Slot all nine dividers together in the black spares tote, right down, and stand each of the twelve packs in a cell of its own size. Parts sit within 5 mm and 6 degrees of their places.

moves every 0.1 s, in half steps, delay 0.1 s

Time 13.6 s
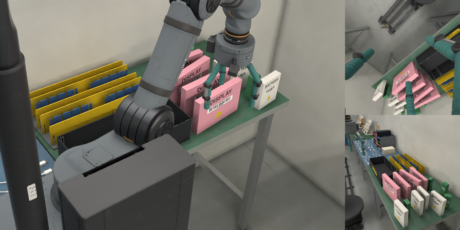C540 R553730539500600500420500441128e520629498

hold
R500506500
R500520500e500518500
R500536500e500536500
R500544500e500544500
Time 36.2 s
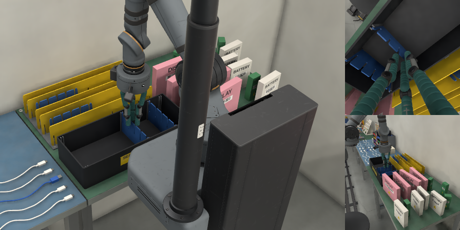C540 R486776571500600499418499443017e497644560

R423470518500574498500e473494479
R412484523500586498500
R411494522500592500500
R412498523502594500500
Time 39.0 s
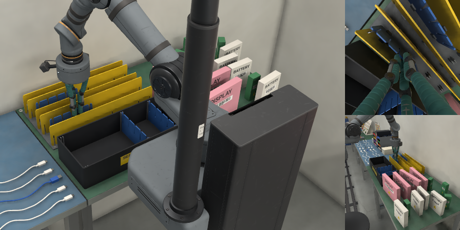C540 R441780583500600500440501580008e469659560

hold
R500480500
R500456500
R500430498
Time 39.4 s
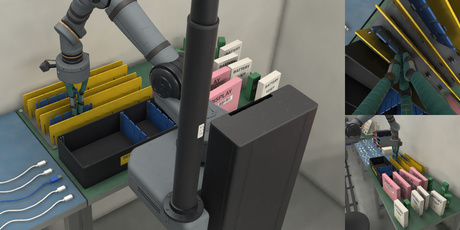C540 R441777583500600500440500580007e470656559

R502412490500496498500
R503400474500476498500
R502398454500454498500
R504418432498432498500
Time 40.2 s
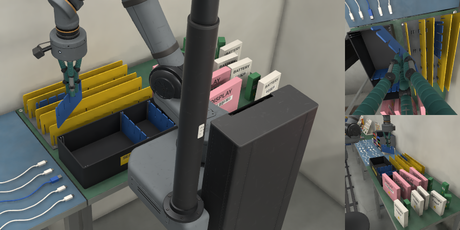C540 R442747562500600501402500518007e484636537

R505516405498408498500
R505530416498420498500
R504540432496434499500
R501540460496454499500
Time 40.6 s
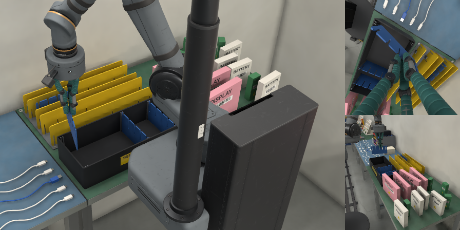C540 R443751543501600501410501456007e482635530

R501532484498474500500
R501518496500488500500
hold
hold
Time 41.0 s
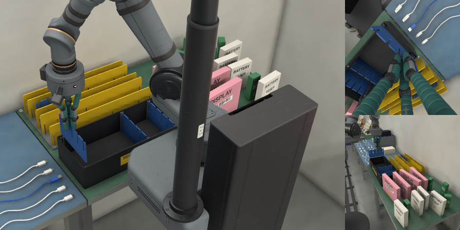C540 R443757539501600501420501440007e479637530

hold
R500506502498502502500
R500512502
R500518502
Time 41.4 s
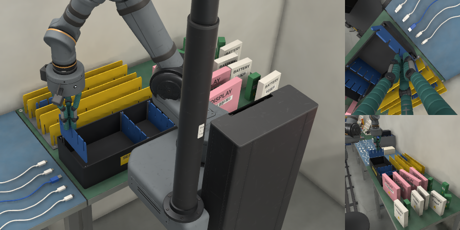C540 R443758539500600500419500441007e478638530

R500524500498500500500
R500534500
R500544500
R500554500
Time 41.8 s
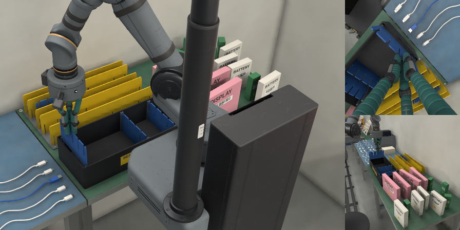C540 R443764539500600499419500441007e473641532

R500556500
R500544500
R500528500
R500514500
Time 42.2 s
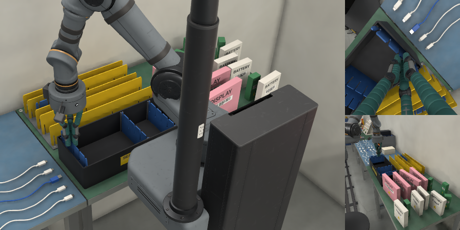C540 R443775539501600499419500441007e466647534

hold
hold
hold
R502500500500500500510
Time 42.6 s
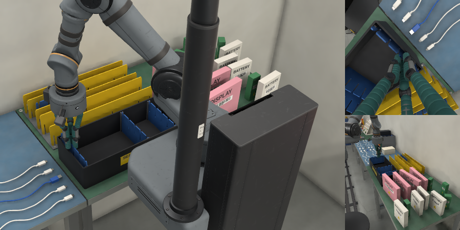C540 R443776539500600499419499441007e466648534

hold
hold
hold
hold
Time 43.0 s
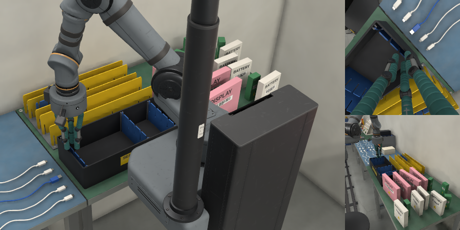C540 R444776539500600499419499441017e466648534

hold
hold
hold
R495484515500510500500
R490472535500522500500
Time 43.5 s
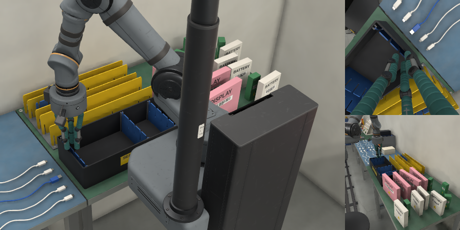C540 R444775540500600499419500441017e467647535

R481474568500542500500
R474482597500562498500
R471490613500578498500
R468496616502588500500
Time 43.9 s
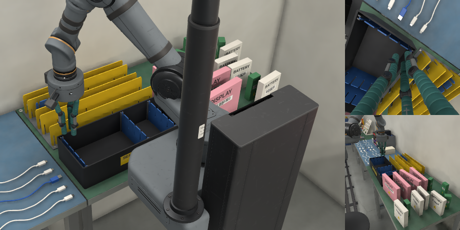C540 R439770556500600499403500475017e469648544

R469498614502592500500
R469500612502592498500
R469502612502588498500
R470506610504582501500
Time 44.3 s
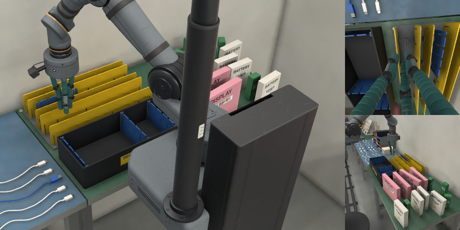C540 R433770580501600498409502542017e466658557

R474508597504566501500
R480508578504548501500
R484510552504530501500
R488512530504516501500
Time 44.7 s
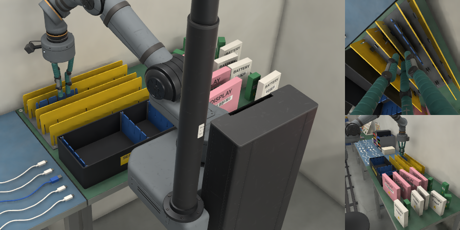C540 R428771600501600499437502577017e464669565

R494510513502508500500
hold
hold
hold
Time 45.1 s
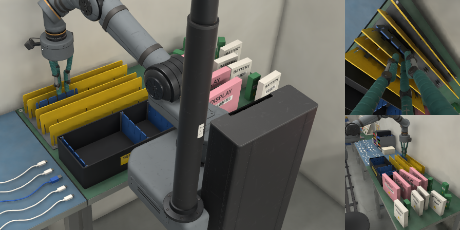C540 R427773602501600499441501581017e463672566

R498516502502498502500
R498530502
R500534500
R500526500
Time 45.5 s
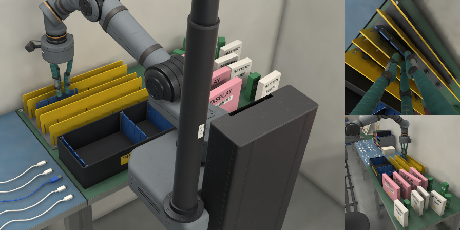C540 R427777602500600500440500580017e463674567

R500514500
R500504500
hold
R500500500500500500482
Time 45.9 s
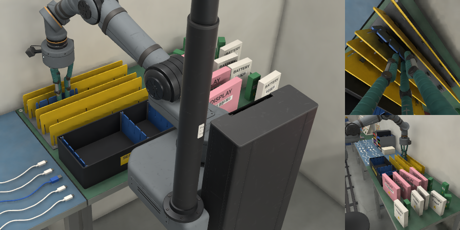C540 R427780602500600500440500580017e462675567

hold
hold
hold
hold
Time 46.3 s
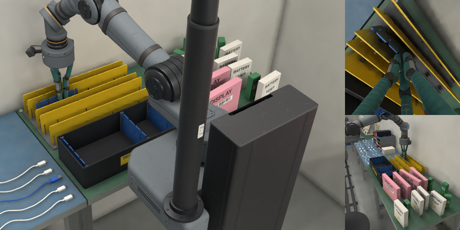C540 R427780602500600500440500580008e462675567

hold
hold
hold
R500480500
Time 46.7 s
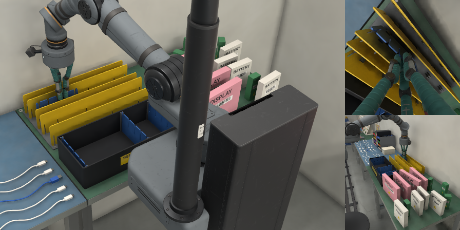C540 R427780602500600500440500580007e462675567

R500458500
R504436499
R513420498
R533408498
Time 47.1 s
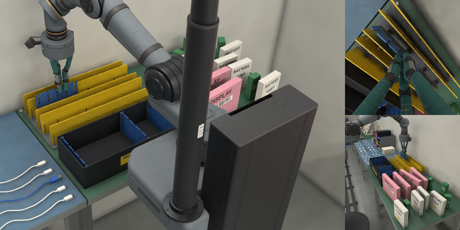C540 R428767602499600500440499580007e465667565

R558406494500496498500
R583422491498482498500e574426487
R601442490498466498500e583434491
R613462492498452500500
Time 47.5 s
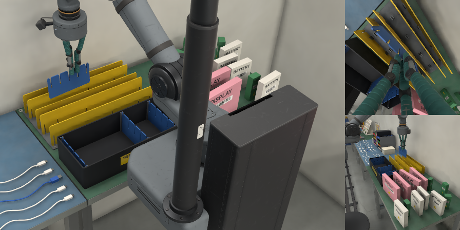C540 R444750601500600502430499572007e480650561

R618476489496444497500
R620488488496436497500
R620496488498430498500
R622500490498428498500
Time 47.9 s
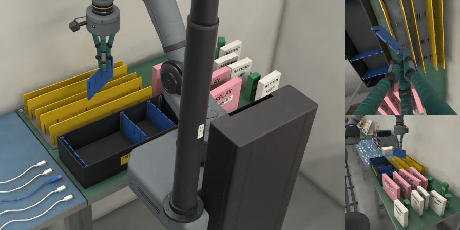C540 R469747598499600501405499533007e499640558

R622502490498426498500
R620504490498428498500
R620508490498430498500
R616514489498434498500
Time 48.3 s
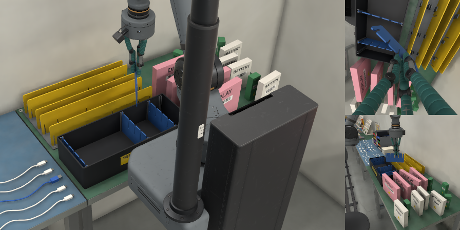C540 R495747596500600501402500479007e517635556

R610520490498440498500
R593528493500452498500
R570534495500466500500
R542532495498478498500
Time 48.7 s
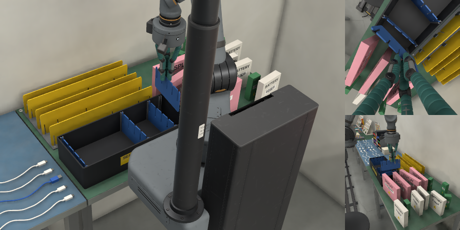C540 R515753594499600500416500446007e529635557

R519526497500486498500
R504516501
R500506500500498500500
hold
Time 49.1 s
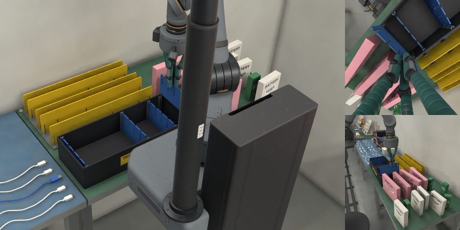C540 R518757594500600500420500440007e529636560

hold
R500504500
R500510500498502500500
R500518500
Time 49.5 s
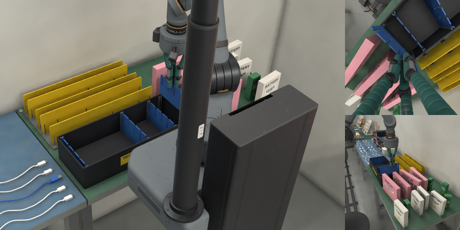C540 R518758594500600499419500441007e529637561

R500524502500500502500
R500534500
R500546500
R500554500
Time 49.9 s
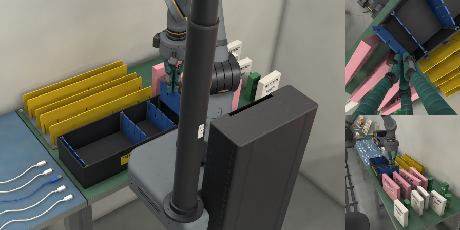C540 R518766594499600499419499441007e527641567

R500556502
R500544500
R500528500
R500512500
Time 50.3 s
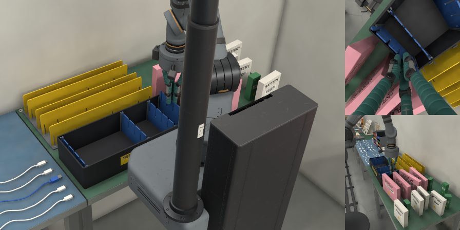C540 R518775594499600499419499441007e525646574

hold
hold
R500500500500500500510
hold
hold
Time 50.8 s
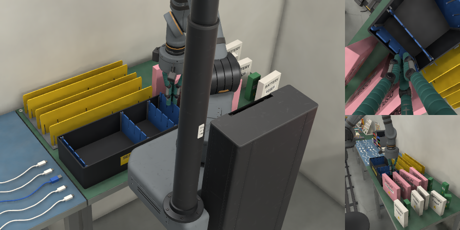C540 R518776594499600499419499441009e525647574

hold
hold
hold
hold
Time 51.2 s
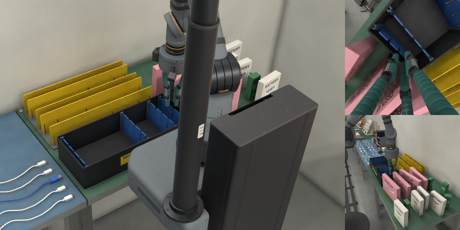C540 R518776594499600499419499441017e525647574

R488484498500510500500
R470472497500522500505
R438474493500546498500
R410482492500566498500
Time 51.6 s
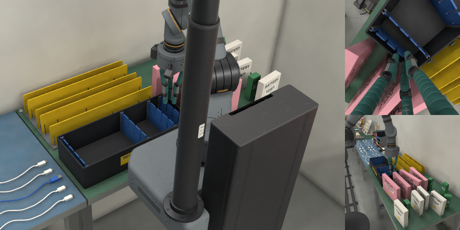C540 R514772594499600500413499451018e520644570

R400490492498580498500
R402496492500586500500
R406498491500588500500
R408500489500588500500
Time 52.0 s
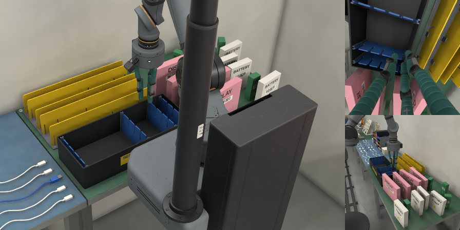C540 R492770592500600499400500509022e504644567

R404502490502586500500
R404504492502582500500
R416506493500568500500
R432508494500550500500
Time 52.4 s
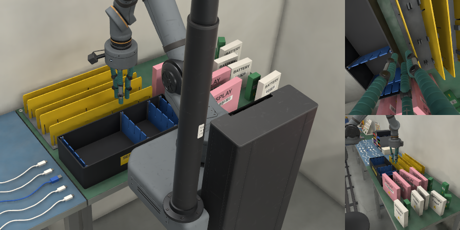C540 R472770590501600499424501565022e489648564

R454510496502532500500
R472512497502518502500
R488508500502508502500
R496502501
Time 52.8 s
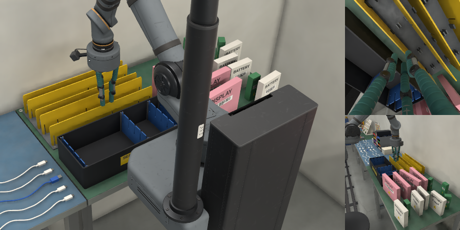C540 R463773589501600499440501580022e483650564

hold
hold
R502516500
R502532500498500500500
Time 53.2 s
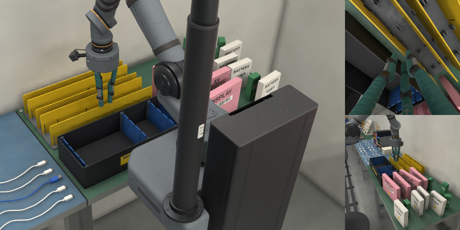C540 R463774589500600500440500580022e483651564

R502534500
R500526502
R500514500
hold
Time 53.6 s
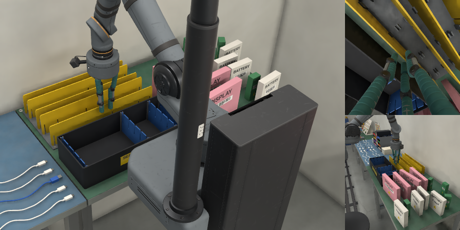C540 R463780589501600499441501580022e481655567

hold
R500500500500500500477
hold
hold
hold
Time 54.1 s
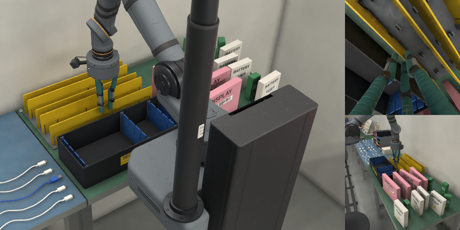C540 R463780589501600499441501580015e481655567

hold
hold
hold
hold
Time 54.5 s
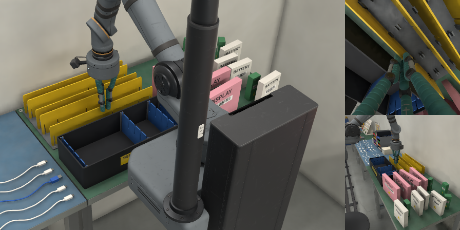C540 R463780589501600499441501580008e481655567

hold
hold
R500480500
R500456498
R503430494
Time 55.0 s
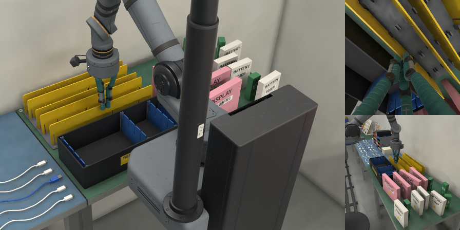C540 R463775589500600499440501580007e483651565

R511416486500500500500
R530414461
R548422436e563436432
R562446416e566444431
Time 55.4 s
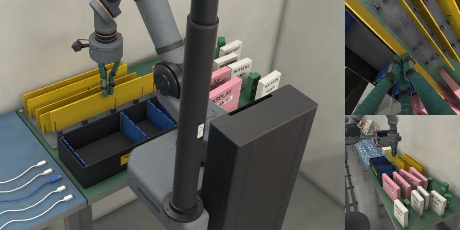C540 R469758582500600501440499580007e493638552

R568472409e559458436
R552492428
R533500453
R525502466
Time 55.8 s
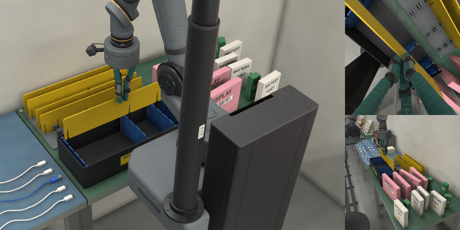C540 R480754566500600500440500580007e503632541

R524502468
R524502468e528494491
R522500467e543498500
R529502465e551500501
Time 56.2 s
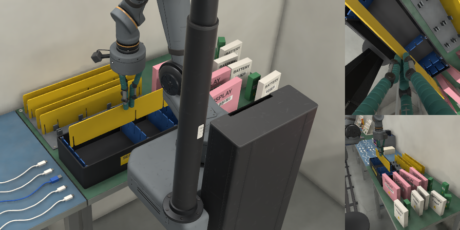C540 R485754560501600500440500580007e509630539

R534506458e554502496
R533508451e548504493
R528510458e536504492
R520512471e519506497
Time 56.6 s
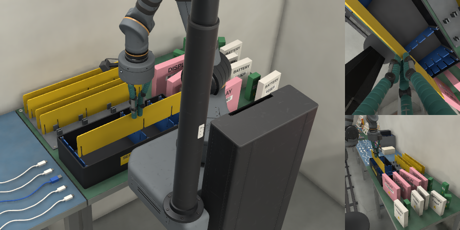C540 R492756551501600501440500580007e518631537

R509510485e510504500
hold
hold
hold
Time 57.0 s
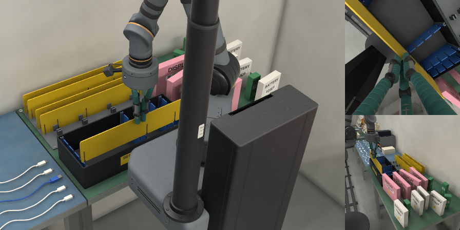C540 R493757549500600499440501580007e519632537

R502502502
R504506503
R502516502
R502524500e486514510
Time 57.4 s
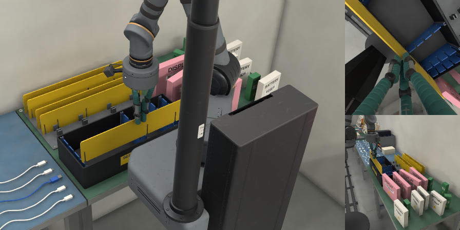C540 R493759549500600499441501580007e517632538

R500534500502500500500e478522510
R500544500e475530512
R502556500e473542515
R504560503e470544517
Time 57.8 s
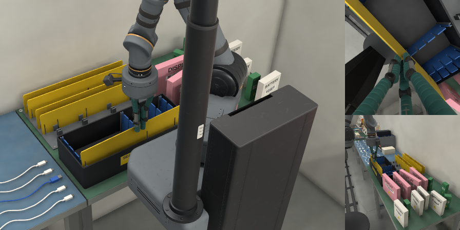C540 R493768549500600500440500580007e512639541

R504546501e475536512
R502530500
R502516500
hold
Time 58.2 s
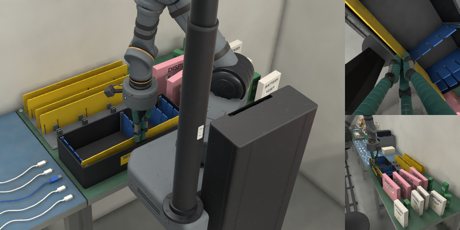C540 R493776549500600500440500580007e508645543

hold
hold
R502500502500500498510
R502500502500500498509
hold
